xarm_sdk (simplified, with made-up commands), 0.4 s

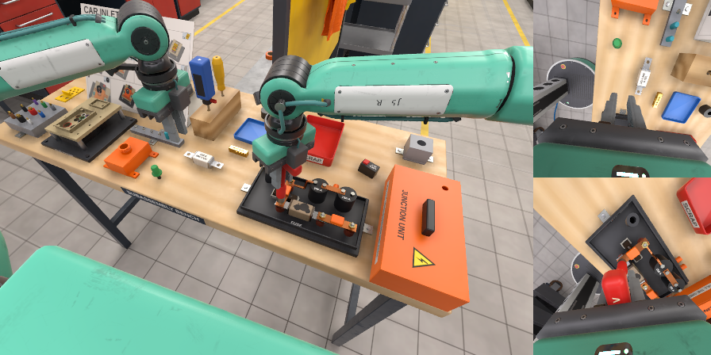R 463 106 129, 0 -1 -100, 83 -55 0, 21. L 483 354 169, 0 0 -100, 100 -6 0, 18. Base. Camera 129 27 546, 60 21 -77, 32 -95 0
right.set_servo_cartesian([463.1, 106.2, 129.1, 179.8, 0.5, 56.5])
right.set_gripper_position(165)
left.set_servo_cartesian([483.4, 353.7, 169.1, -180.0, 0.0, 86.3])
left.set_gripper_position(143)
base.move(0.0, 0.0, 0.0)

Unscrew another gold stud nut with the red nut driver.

right.set_servo_cartesian([462.1, 106.9, 135.5, 179.7, 0.1, 13.1])
right.set_gripper_position(0)
left.set_servo_cartesian([482.9, 354.1, 169.2, -180.0, 0.0, 86.3])
base.move(0.0, 0.1, 0.0)
